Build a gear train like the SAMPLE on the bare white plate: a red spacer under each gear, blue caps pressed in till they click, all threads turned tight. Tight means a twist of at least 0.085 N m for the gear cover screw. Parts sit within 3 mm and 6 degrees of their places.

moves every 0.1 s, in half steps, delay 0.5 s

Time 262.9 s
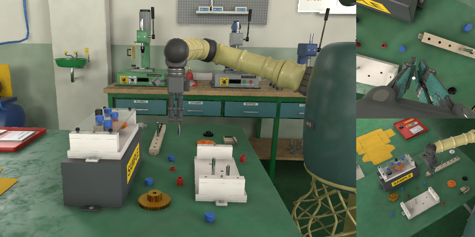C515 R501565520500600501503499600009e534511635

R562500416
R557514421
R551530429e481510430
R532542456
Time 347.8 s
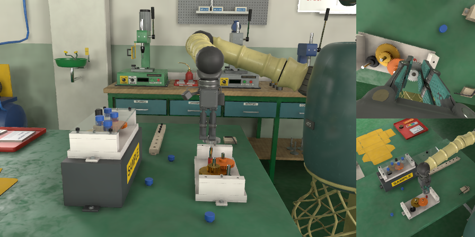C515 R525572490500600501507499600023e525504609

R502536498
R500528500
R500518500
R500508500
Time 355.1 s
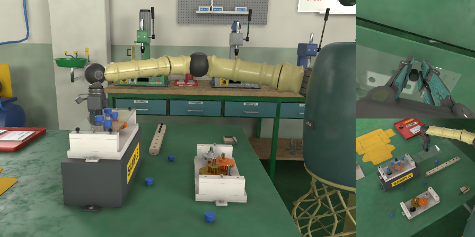C515 R417589563500600501507499600021e523527619

R583492521
R588498520499498496500
R588498518
R587498515
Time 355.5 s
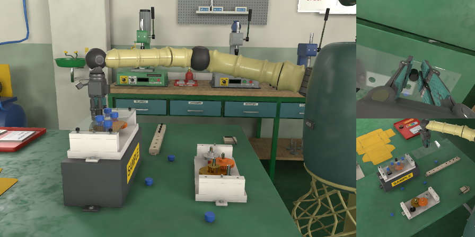C515 R422574564499600501507499600021e527520626

R588498512
R588498501
R588496491498498498500
R585498476e527504535
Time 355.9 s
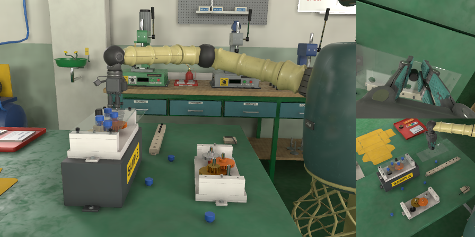C515 R438573568499600501506499600021e535518639

R582498463
R573500449
R567500439
R559498431
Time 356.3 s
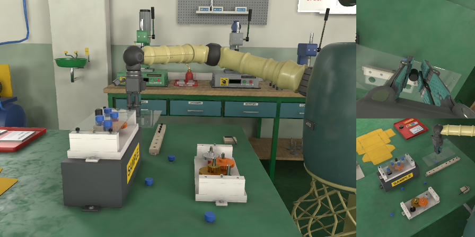C515 R457573571499600501506499600021e544517653

R550498425
R543498419498498498500
R541498419e470498460
R541498419
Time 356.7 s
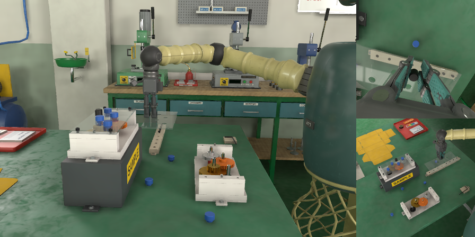C515 R476573562499600501505499600021e548516658

R539498419
R539496419
R541498419500498500500
R540498421
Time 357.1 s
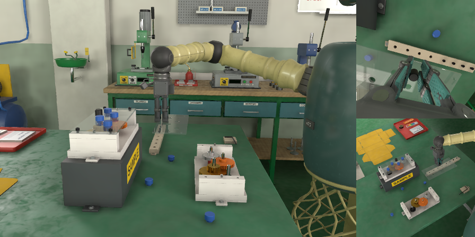C515 R487573546500600501505499600021e543514650

R538498421
R538496421e470496440
R538496421
R540498421
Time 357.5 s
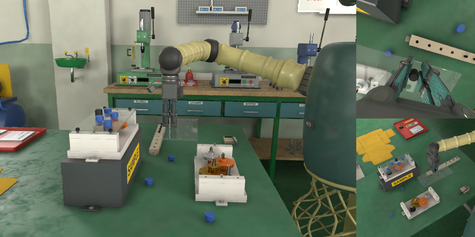C515 R494573530500600501505499600021e538512642

R540498421498498498500
R538498421
R538498421
R538498422
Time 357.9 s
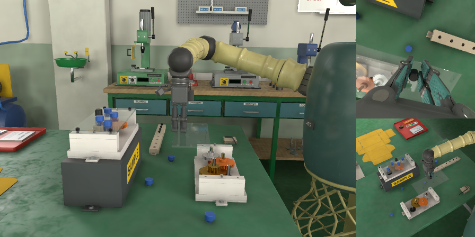C515 R503572513499600501504499600021e531509629

R537498428
R530498441e488498444
R522498458e491502459
R511498480e496502481
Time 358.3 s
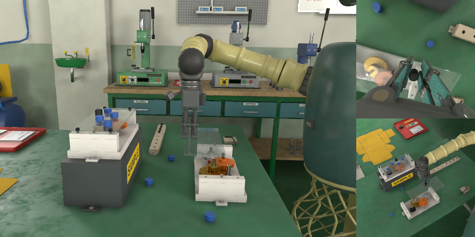C515 R512573495500600501503499600021e526506614

R503498495500500500500e499502496
hold
hold
R502508500
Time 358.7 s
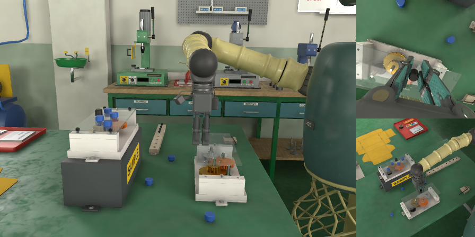C515 R519572480500600501503499600021e522504599

R502518500
R500520500
R500514498
R500508498
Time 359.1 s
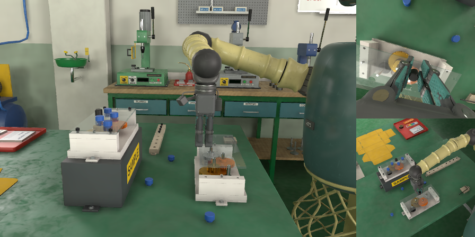C515 R521573477500600501503499600021e522505596

R500506500
R500508500
R500510500
R500510498
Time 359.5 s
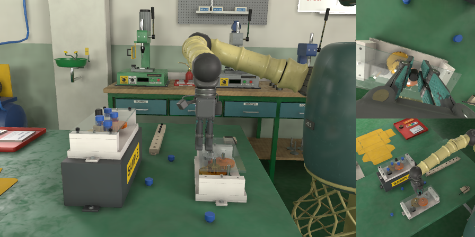C515 R521576477500600502503498600021e521506596

R500512500
hold
hold
hold
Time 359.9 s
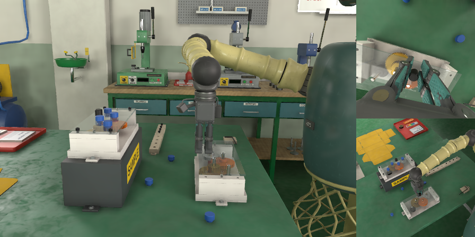C515 R521578477500600501503499600021e521507596

R502502500500498500513
hold
hold
hold
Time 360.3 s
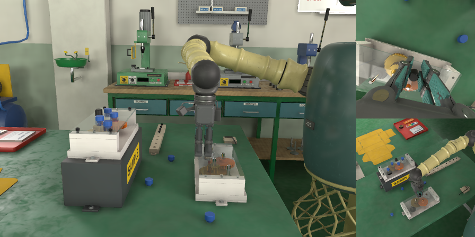C515 R521580477500600501503499600021e521508596

hold
hold
R499480496
R500458492500500500512
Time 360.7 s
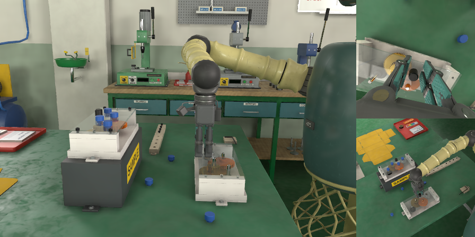C515 R521580477500600501502499600034e521508596

R500444471
R497448448
R495474421
R495502405
R496516401
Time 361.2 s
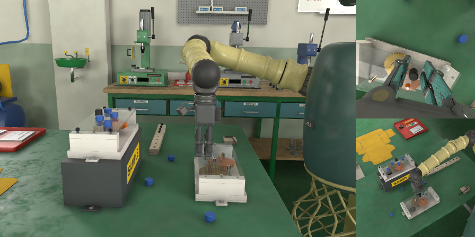C515 R521577477500600501502499600035e521506595

R496520401
R496520399
R496520399498502502500
R494520400
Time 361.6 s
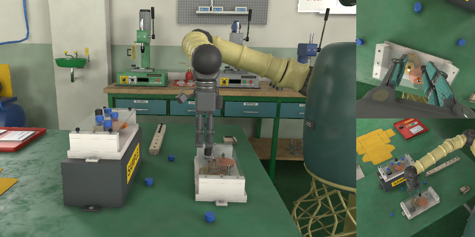C515 R520569466500600501502499600046e521502585

R495522403
R496532407
R496542417
R498546446
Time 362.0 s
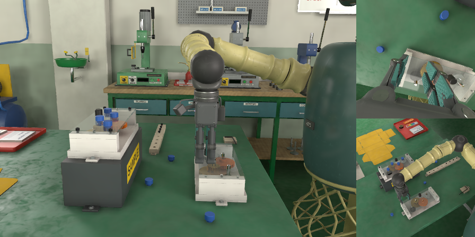C515 R519573444501600502502498600046e520505563

R499544475
R499526494
hold
hold
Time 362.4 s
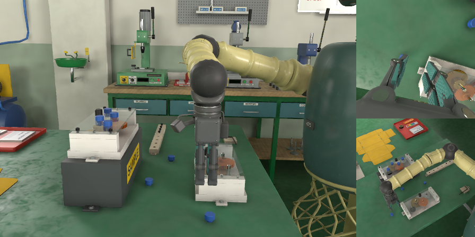C515 R518578422501600501503499600046e523510541

hold
hold
hold
R500502500
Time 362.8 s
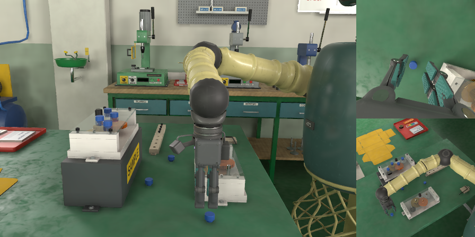C515 R518586415500600501503499600046e524515533

R500502502
hold
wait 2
R499518496500500500494
R497536493
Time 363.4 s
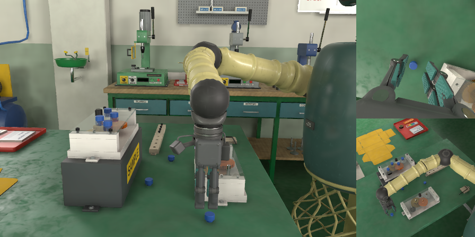C515 R518587415500600501503499600046e524515534

R497542495
R498536500
R500520500
R500506500
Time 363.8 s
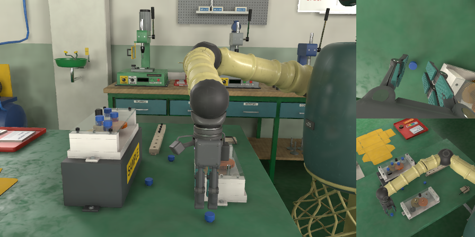C515 R518587415500600501503499600046e524515534

R500500500
R500500500500500500474
hold
hold
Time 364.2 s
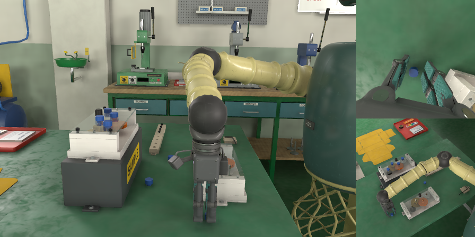C515 R517596414500600501503499600040e523520532

hold
hold
hold
R502478500
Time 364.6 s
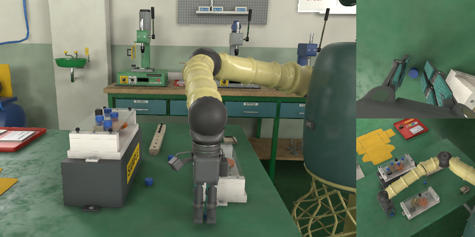C515 R517596414500600501503499600032e523520532

R501452504
R505434515
R512428529
R523436552
R532450575
R538464588
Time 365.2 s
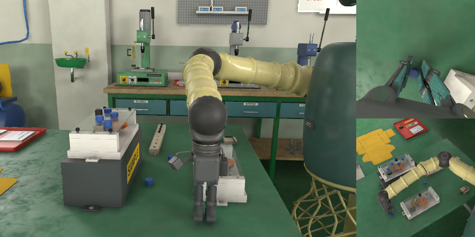C515 R517594414500600501503499600023e523519532

R539472593e488482590
R541478593e492484590
R537482588
R531490571
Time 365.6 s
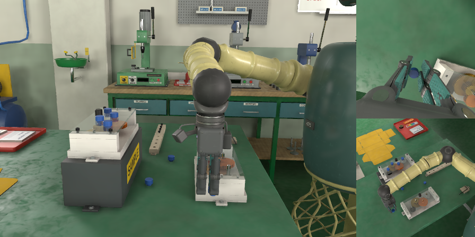C515 R520580421500600500503500600023e523510540

R522500550
R511504525
hold
hold
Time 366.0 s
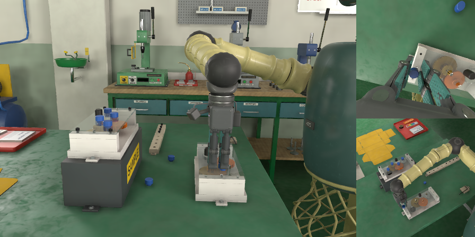C515 R528573441499600500503500600023e521504560

hold
R500510500
R502520500
R502520500
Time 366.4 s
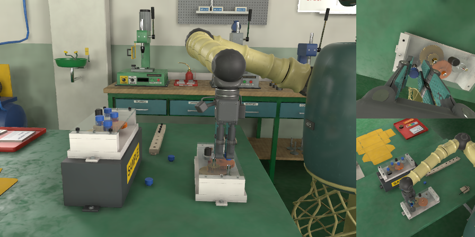C515 R533572452500600500503500600023e521502571

R502514498
R500512498
R498514500
R498512500
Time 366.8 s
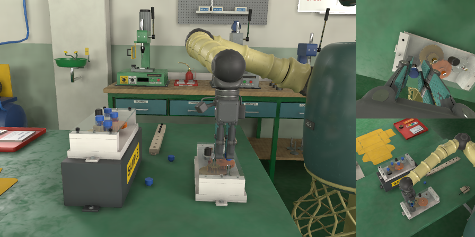C515 R533573452500600501503499600023e521503571

R500510500
R500508500
R500508500
hold
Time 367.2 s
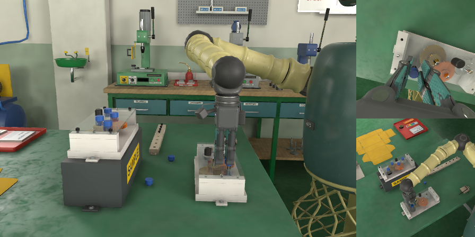C515 R533577452500600501503499600023e520505570

hold
R500502500500500500511
hold
hold
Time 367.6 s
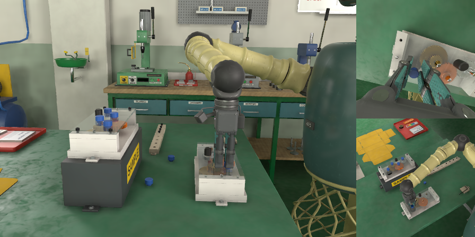C515 R533579452500600501503499600023e520506570

hold
R502496498
R500484498
R500474500
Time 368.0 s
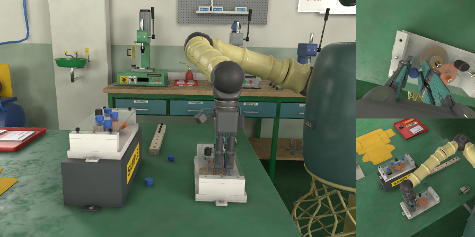C515 R533579452500600501503499600029e520506570

R500480500
R500492500
hold
hold
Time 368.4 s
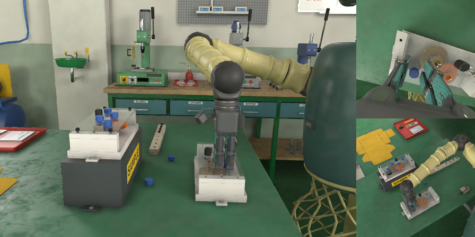C515 R533579452500600501503499600034e520506570

R502498500500500500474
hold
hold
hold
R500502498
